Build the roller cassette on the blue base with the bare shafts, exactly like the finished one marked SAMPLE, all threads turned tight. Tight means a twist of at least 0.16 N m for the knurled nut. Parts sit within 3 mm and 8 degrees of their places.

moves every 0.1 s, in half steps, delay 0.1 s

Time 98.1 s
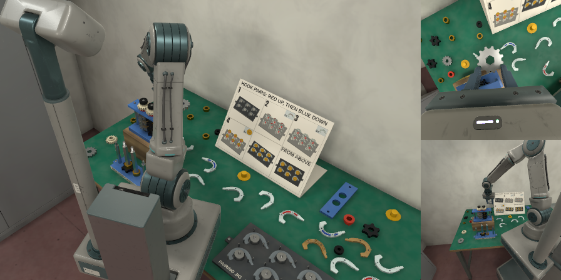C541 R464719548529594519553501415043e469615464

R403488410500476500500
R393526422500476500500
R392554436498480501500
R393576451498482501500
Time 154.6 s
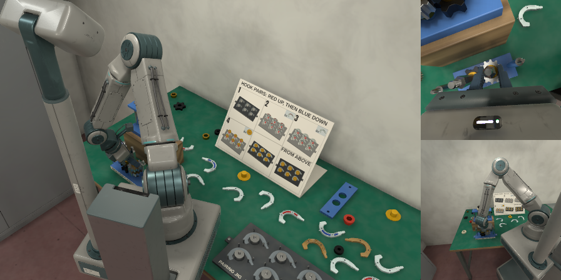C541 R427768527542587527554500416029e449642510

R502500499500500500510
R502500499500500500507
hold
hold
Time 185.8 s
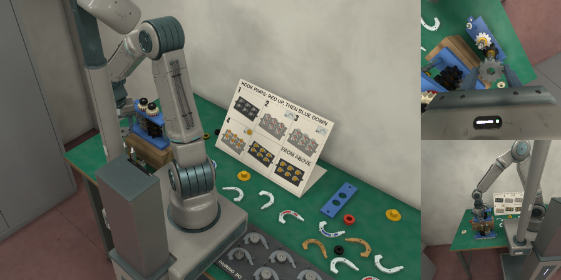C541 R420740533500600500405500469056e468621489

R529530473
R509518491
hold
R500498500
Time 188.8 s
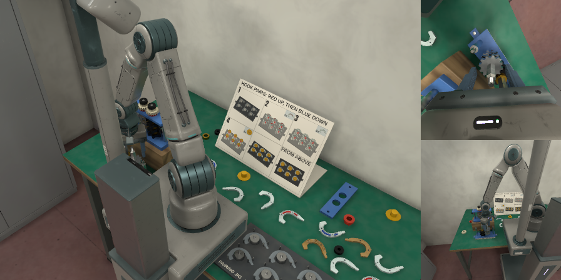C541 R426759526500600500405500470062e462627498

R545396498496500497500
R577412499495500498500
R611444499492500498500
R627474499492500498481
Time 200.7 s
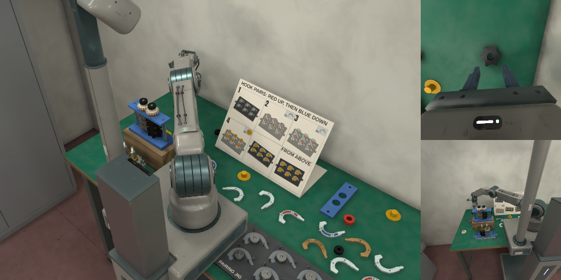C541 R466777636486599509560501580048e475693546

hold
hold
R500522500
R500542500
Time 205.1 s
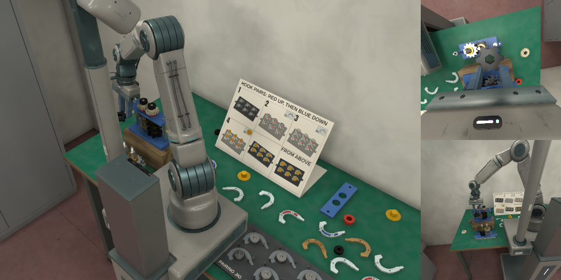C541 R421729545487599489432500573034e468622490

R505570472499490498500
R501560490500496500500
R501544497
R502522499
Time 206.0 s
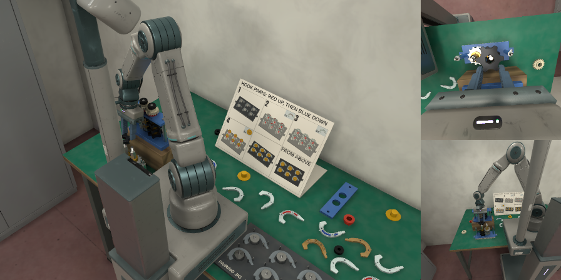C541 R422745538488599487426500567034e465625495

R499524503497500499500
R499536503
R499538503
R500540500
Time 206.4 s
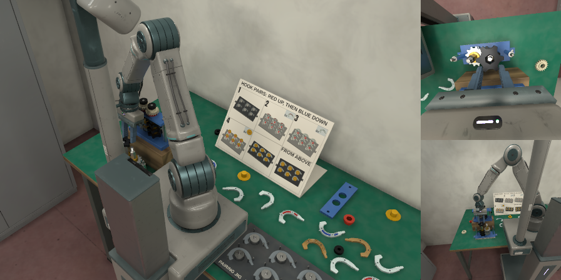C541 R422751539489598486426501567034e463628499

R502550499
R500554500
R500544500
R500526500
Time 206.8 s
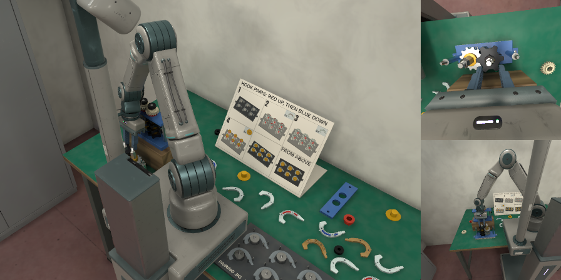C541 R422760538489598486426501567034e461631504

hold
R500502500
hold
hold
R502500499500500500510
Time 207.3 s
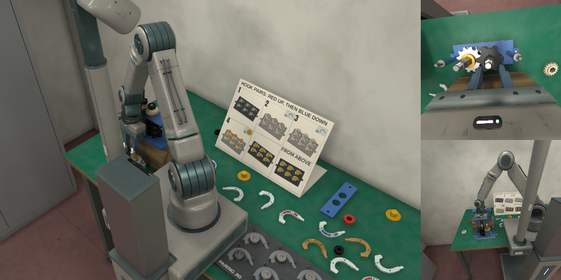C541 R422763538489598486426501567034e460633506

R502500499500500500507
hold
hold
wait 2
R500474500
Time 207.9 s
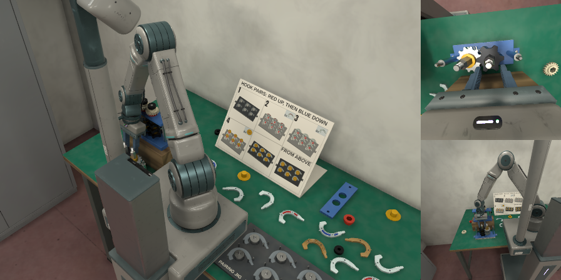C541 R422763538489598486426501567041e460633506

R502446499
R508412493
R522396486
R548396471502500499500
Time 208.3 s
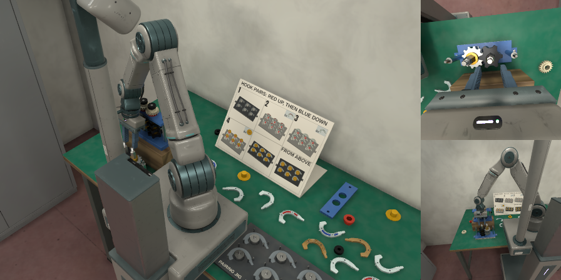C541 R422753538489598486426501567041e463628500

R575408454502500499522
R594422442502500499500
R601432438501500497500
R604438436501500497500
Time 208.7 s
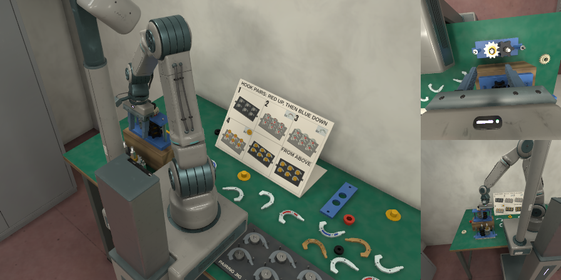C541 R435734530489599488426500567063e474617480

R606440435501502497500
R610442435501502497500
R615448439503500496500
R621462445e528506393
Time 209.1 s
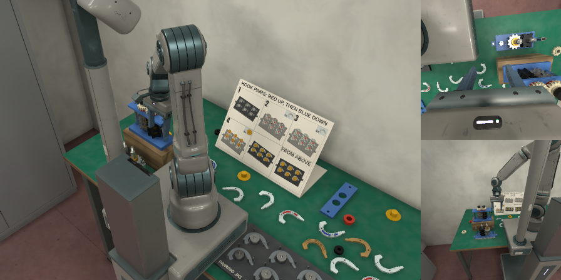C541 R459721516490599490426500568063e484613448

R626474451501500497500
R631488460500500496500
R635500467502500495500
R634516474502500495500
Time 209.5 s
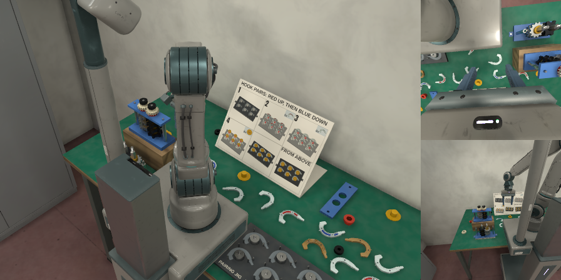C541 R481716507491599491426499568063e487614436

R635526481503500496500
R636536487503500496500
R636540490
R637542491502502495500
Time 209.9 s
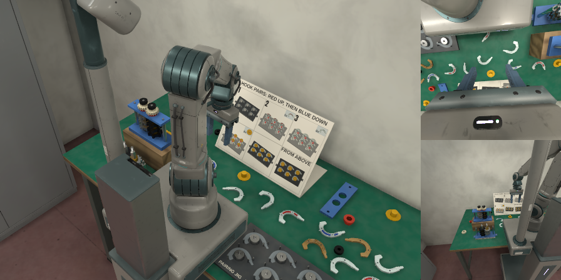C541 R507720503492599493426499568063e486614437

R637542491502502495500
R638542490503500494500
R638542490
R638542490502500495500
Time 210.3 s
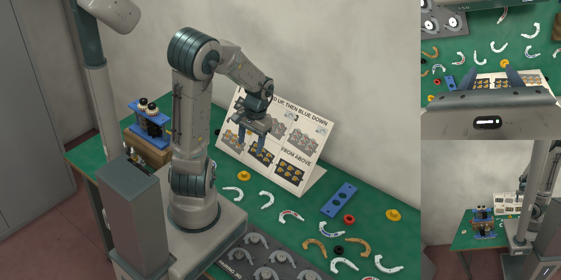C541 R533728501494600495427499568063e490613455

R638542490502502495500
R639542488503502494500
R639542488
R637542489502500495500
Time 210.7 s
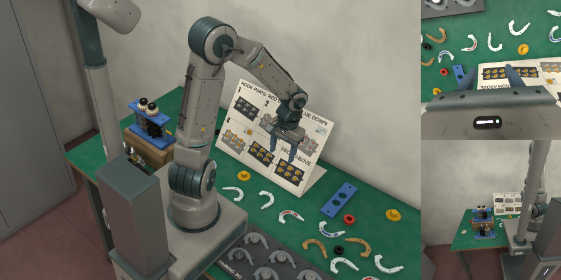C541 R559736498496600497427499569063e501618477

R638542490503500496500e597556565
R636544490503500496500
R635546488503500496500
R627554490502500495500
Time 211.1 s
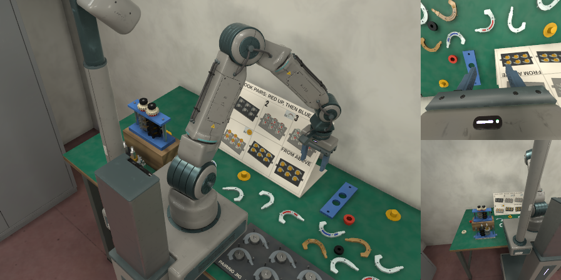C541 R586744496497600498427499569063e521628490

R613564490503500496500
R590580494503500496500
R568592495
R539598497
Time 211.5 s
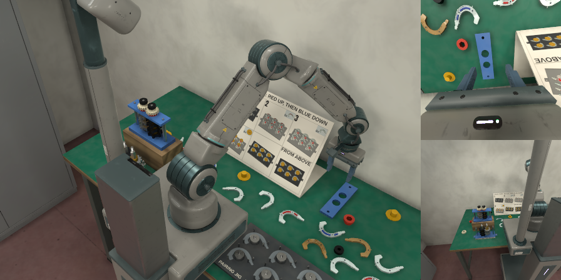C541 R608756494498600500427499569063e540642494

R518596499
R504578500
R502554499
R500528500
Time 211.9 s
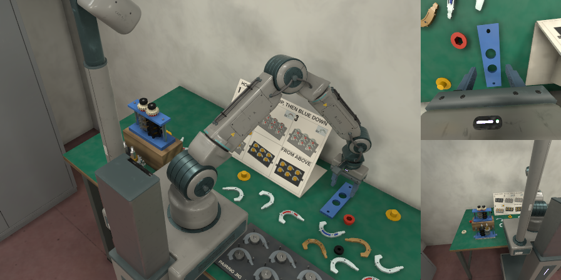C541 R613774494499600500427499569063e550654495

hold
hold
hold
R499522503e505514509
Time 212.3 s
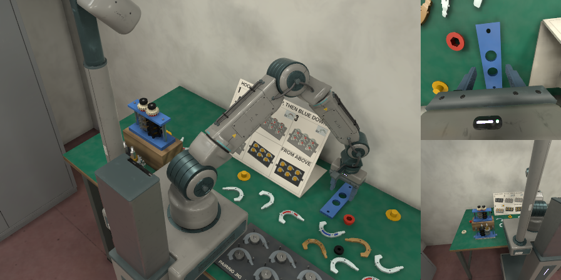C541 R613778494500600500427500569063e551656496

R498542505500498500500e513528511
R498552505e516532509
R501542502501498497500e515526503
R500524500e510514501
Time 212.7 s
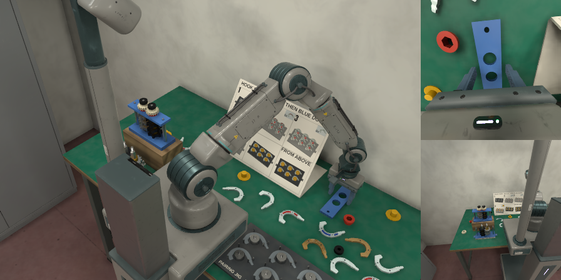C541 R613786495500600500427500568063e554661497

hold
hold
R500500500500500500460
R500500500500500500460
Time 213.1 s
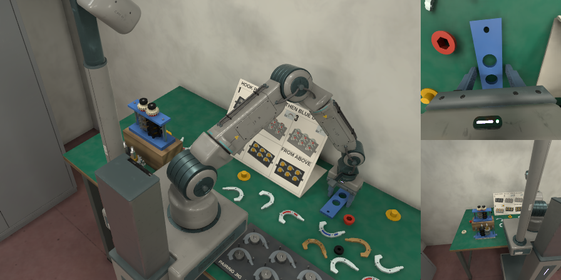C541 R613787495501600500427500568063e555662497

R500502500500500500460
R500502500500500500490
R500502500500500500490
R500502500500500500490
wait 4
R500476500
R500448500
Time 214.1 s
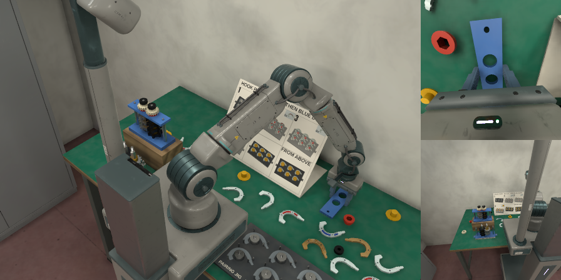C541 R613787495500600500426500568050e554661497

R500410500
R500388500
R501374502
R500374500
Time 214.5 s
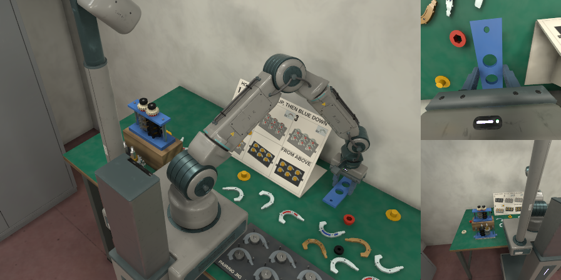C541 R613769495501600500427500568050e549653496

R500376500
R500376500e451450486
R503374501e454456487
R498376501
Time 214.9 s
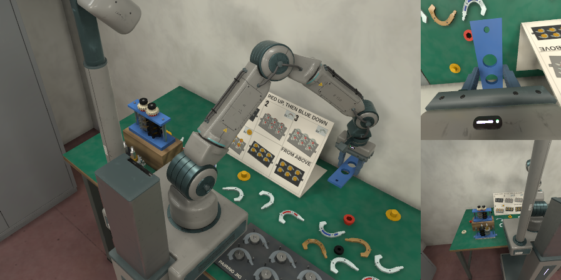C541 R613744495501600500427500568050e539641492

R487376505500496500500
R467382507501492502500
R435400515501484502500
R405426522500476500500
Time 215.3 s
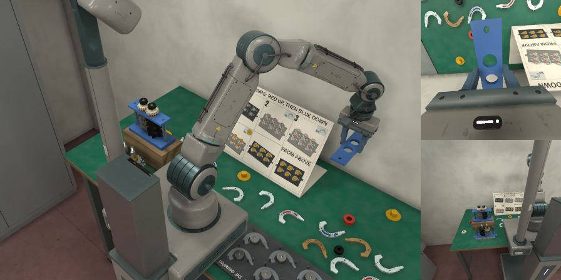C541 R609720496500600501424500565050e528631488

R381454529500470500500
R369472531498468501500
R364482531499466503500
R363484534499466503500
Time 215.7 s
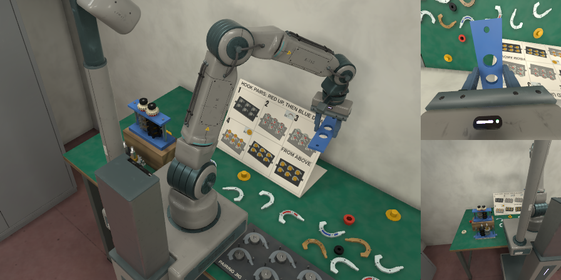C541 R586712501501600500413501549050e510620478

R362484532501466502500
R362484532500466500500
R364484531500466500500
R364484531501466502500
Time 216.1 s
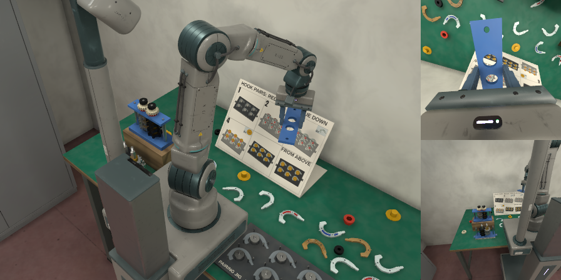C541 R559708508501600500404501527050e494614463

R362484532499466503500
R362484532499466503500
R363484534500466500500
R363484534501466502500
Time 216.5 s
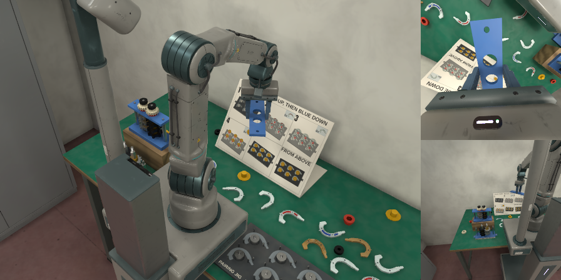C541 R532705514500600500400500504050e486613448

R362486532501466502500e496504463
R362488532501466502500e503504476
R362492532500466500500
R362496532501466502500
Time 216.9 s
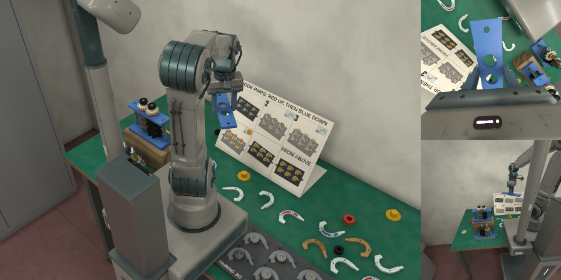C541 R502702521501600501402501478050e484613440

R361506533499466503500
R363512534499466503500
R363520534501466502500
R362528532501468502500
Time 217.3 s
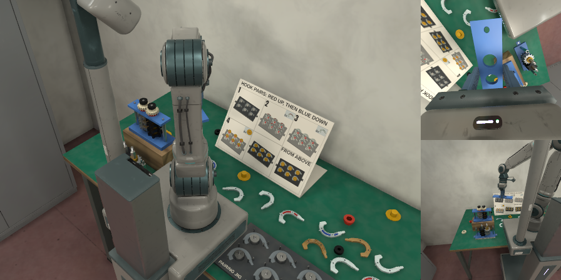C541 R475704528500600500410500457050e484613446

R364534531501468502500
R367540532499468503500
R372546529499468503500
R380552527501470502500
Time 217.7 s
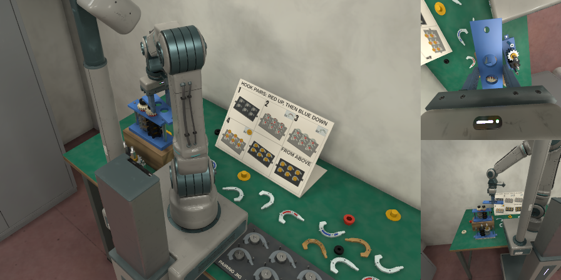C541 R453711533500600500420500440050e482613457

R394562524501474502500
R413570520501480502500
R437578514501486502500
R459580509501490502500
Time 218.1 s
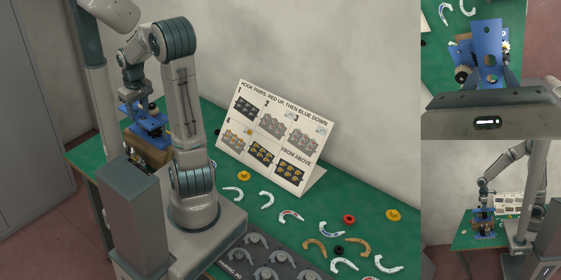C541 R432725538500600500431500427050e474617477

R479580503
R491576500
R498564501
R500548500
